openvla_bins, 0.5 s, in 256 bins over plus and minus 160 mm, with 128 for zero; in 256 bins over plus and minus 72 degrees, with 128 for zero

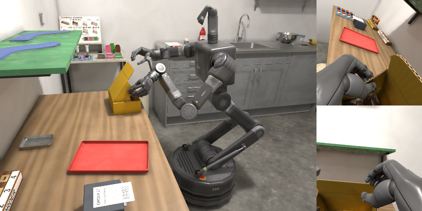R -131 -272 1391, -54 73 -40, -70 -66 -26, 23, tips 15 28 125, 21 66 125, 4 66 125, -13 67 121, -28 68 109. L -156 -82 1267, -90 44 4, -20 -48 86, 0, tips 16 -38 124, 22 -52 126, 4 -52 125, -13 -51 121, -27 -50 109. Base. Camera 595, 2 -91 -42

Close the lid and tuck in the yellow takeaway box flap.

113 149 108 145 113 138 62 128 128 128 128 128 128 128 128 128 128 128 128 128 128 128 128 128 127 128 128 128 1 128 128 128 128 128 128 128 128 128 128 128 128 128 128 128 128 128 128
